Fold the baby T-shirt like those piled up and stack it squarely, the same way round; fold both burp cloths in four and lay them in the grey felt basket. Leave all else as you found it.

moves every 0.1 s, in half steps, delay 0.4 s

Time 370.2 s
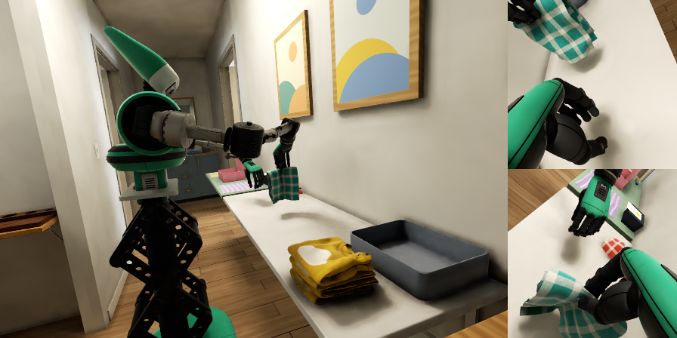C510 R524551529499600500469500595000t518535625i521552626m506548626r488547622l473549609e494510435 L490578574500600500437500577030t515476624i521431625m504431625r487430621l472429609e398510613

B500499500
B501493500
B502483500
R502500494 B504472500
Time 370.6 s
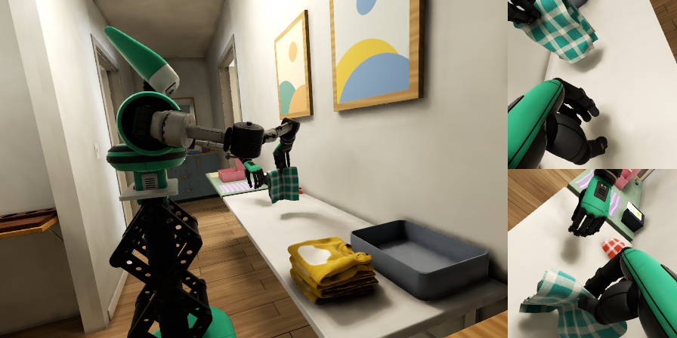C510 R524551529499600500469500595000t518535625i521552626m506548626r488547622l473549609e494510435 L490578574500600500437500577030t515476624i521431625m504431625r487430621l472429609e398510613

B505463500
B506455499
B506448499
B507442500
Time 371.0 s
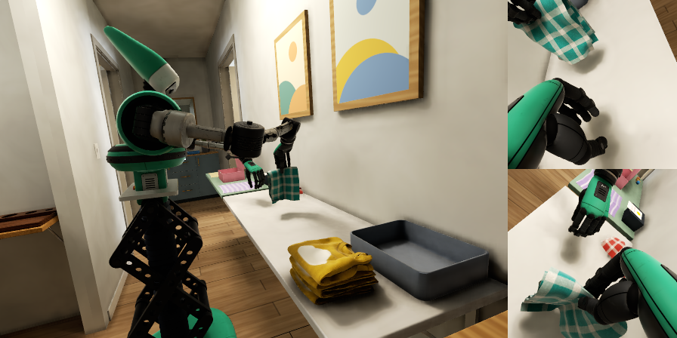C510 R525551527500600499469501595000t518535625i521552626m506548626r488547622l473549609e496510432 L491578571500600500437500577030t515476624i521431625m504431625r487430621l472429609e400510610

B508438500
B509436499
B509434499
B509434500
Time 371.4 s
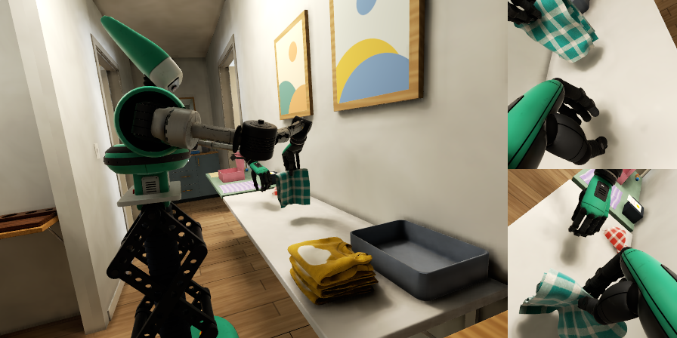C510 R534552509500600499469500595000t519535625i521552626m506548626r488547622l473549609e504510415 L500578553500600500437500577030t515476624i521431625m504431625r487430621l472429609e408510593

B508437500
B507441499
B507446499
B506453500
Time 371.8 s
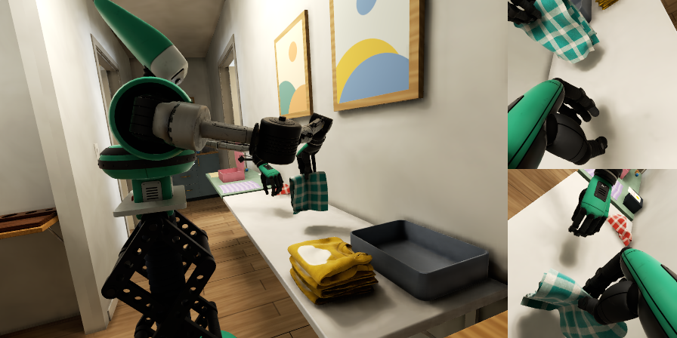C510 R546552483499600500469500595000t519535625i521552626m506548626r488547622l473549609e516510389 L513578527500600500437500578030t515476624i521431625m504431625r487430621l472429609e421510568

B505461500
B504470500
B503480500
B501490500
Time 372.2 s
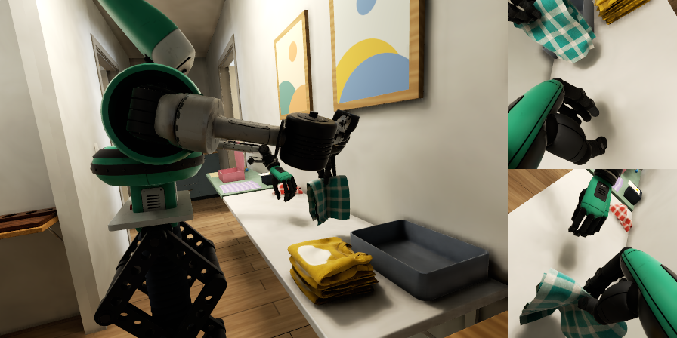C510 R558551459499600500469500595000t518535625i521552626m506548626r488547622l473549609e527510365 L524578503500600500437500578030t515476624i521431625m504431625r487430621l472429609e432510544

hold
hold
hold
hold
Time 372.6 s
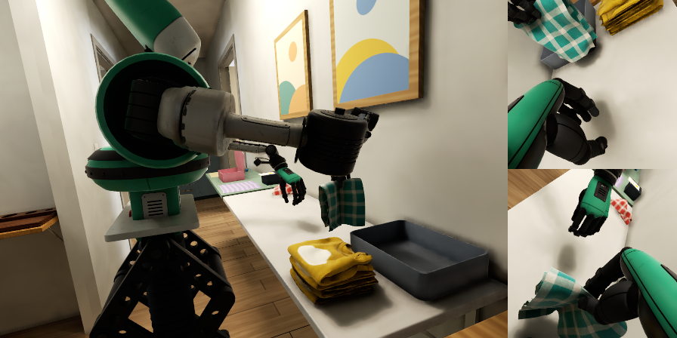C510 R564552446499600500469500595000t518535625i521552626m506548626r488547622l473549609e533510353 L530578491500600501437499578030t515476624i521431625m504431625r487430621l472429609e438510532

hold
hold
hold
hold
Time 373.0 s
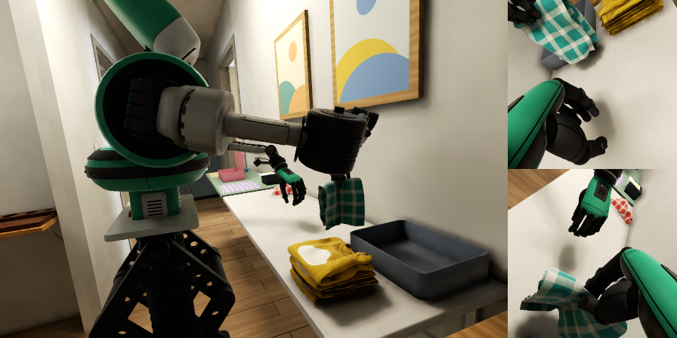C510 R563551447500600499469500595000t518535625i521552626m506548626r488547622l473549609e533510352 L530578491500600500437500578030t515476624i521431625m504431625r487430621l472429609e438510531

hold
hold
hold
hold
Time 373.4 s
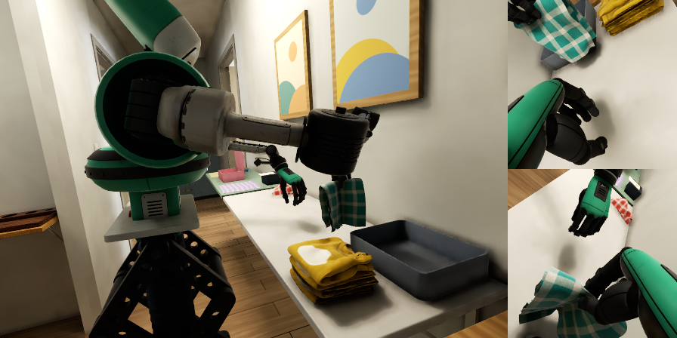C510 R564552446499600500469500595000t518535625i521552626m506548626r488547622l473549609e533510352 L530578491500600500437500578030t515476624i521431625m504431625r487430621l472429609e438510531

hold
hold
hold
hold
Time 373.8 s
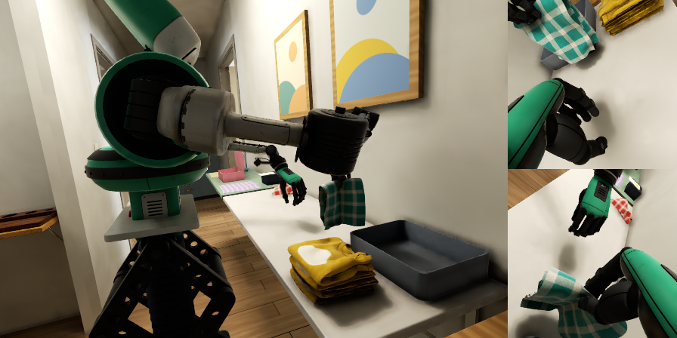C510 R564552446499600500469500595000t518535625i521552626m506548626r488547622l473549609e533510352 L530578491500600500437500578030t515476624i521431625m504431625r487430621l472429609e438510531

hold
hold
hold
hold
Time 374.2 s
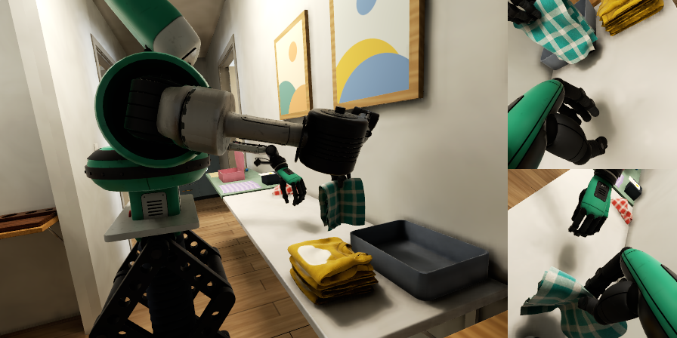C510 R564552446499600500469500595000t518535625i521552626m506548626r488547622l473549609e533510352 L530578491500600500437500578030t515476624i521431625m504431625r487430621l472429609e438510531

hold
hold
hold
hold
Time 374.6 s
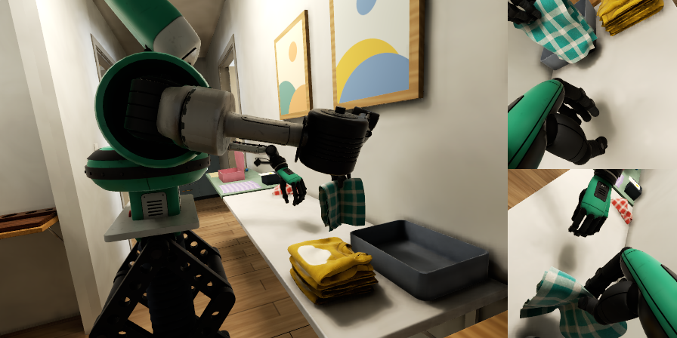C510 R564552446499600500469500595000t518535625i521552626m506548626r488547622l473549609e533510352 L530578491500600500437500578030t515476624i521431625m504431625r487430621l472429609e438510531

hold
hold
hold
hold
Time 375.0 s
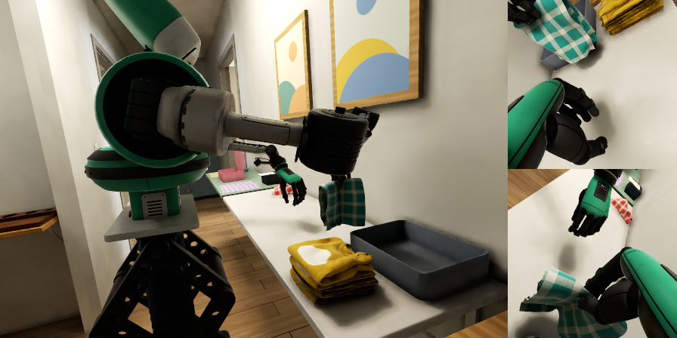C510 R564552446499600500469500595000t518535625i521552626m506548626r488547622l473549609e533510352 L530578491500600500437500578030t515476624i521431625m504431625r487430621l472429609e438510531

hold
hold
hold
hold
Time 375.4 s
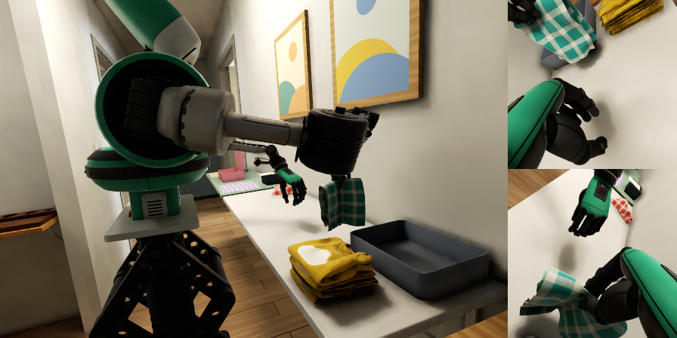C510 R564552446499600500469500595000t518535625i521552626m506548626r488547622l473549609e533510352 L530578491500600500437500578030t515476624i521431625m504431625r487430621l472429609e438510531

hold
hold
hold
hold
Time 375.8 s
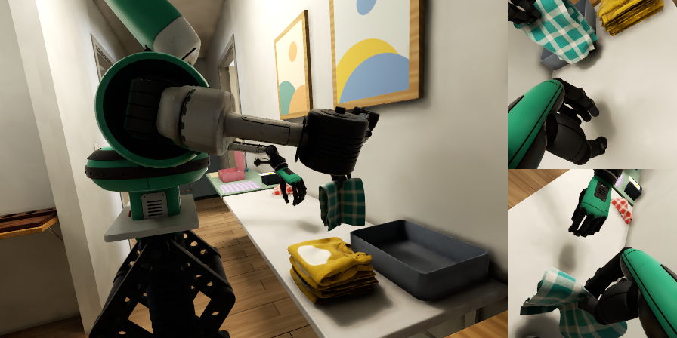C510 R564552446499600500469500595000t518535625i521552626m506548626r488547622l473549609e533510352 L530578491500600500437500578030t515476624i521431625m504431625r487430621l472429609e438510531

hold
hold
R510488495
R520476490
R523470487
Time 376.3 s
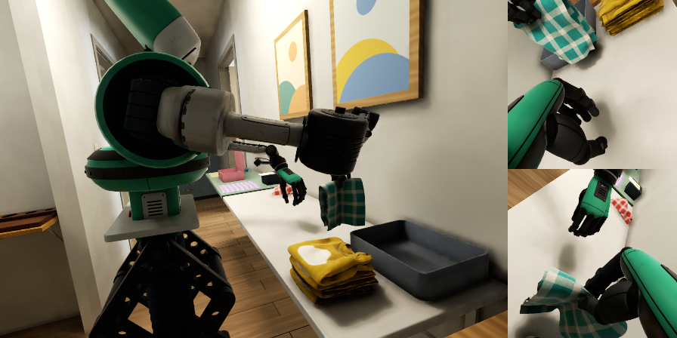C510 R564552446499600500469500595000t518535625i521552626m506548626r488547622l473549609e533510352 L530578491500600500437500578030t515476624i521431625m504431625r487430621l472429609e438510531

R523472487
R523472488501500498500
R520474490
R513484494
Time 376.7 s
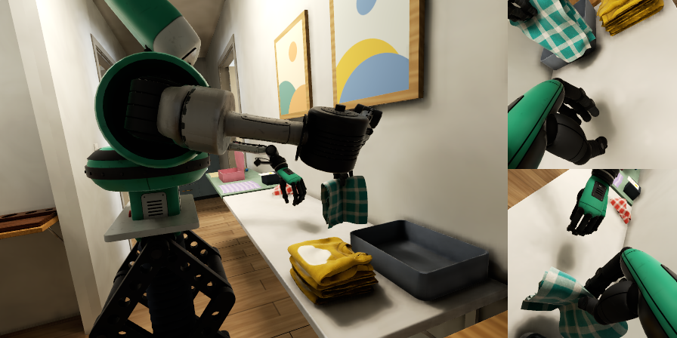C510 R566549445499600500469500595000t518535625i521552626m506548626r488547622l473549609e534509353 L530578491500600500437500578030t515476624i521431625m504431625r487430621l472429609e438510531

R505494497
hold
hold
hold
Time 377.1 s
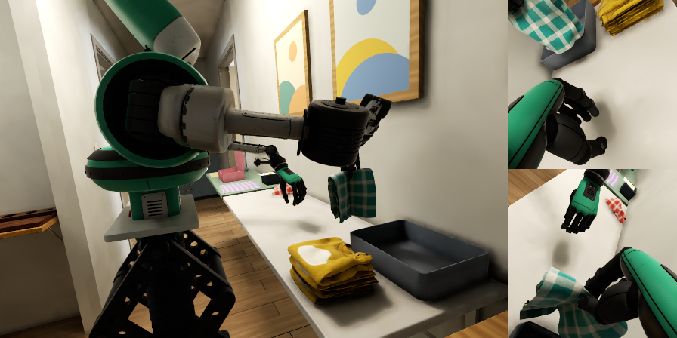C510 R571543443500600500469500595000t518535625i521552626m506548626r488547622l473549609e534506353 L530578491500600500437500578030t515476624i521431625m504431625r487430621l472429609e438510531

hold
hold
hold
B502495500
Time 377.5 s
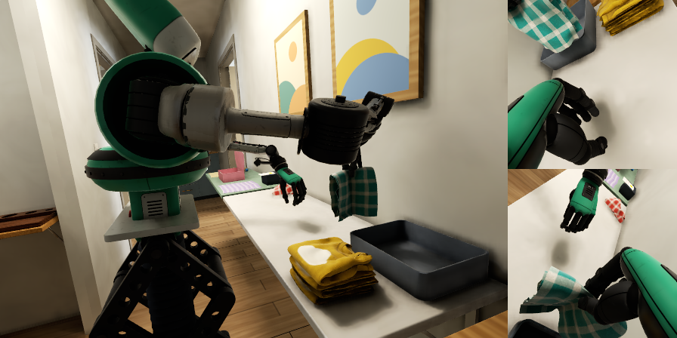C510 R571543442500600500469500595000t518535625i521552626m506548626r488547622l473549609e534506353 L530578491500600500437500578030t515476624i521431625m504431625r487430621l472429609e438510531

B507484500
B513471501
B518459501
R510502489 B520452500
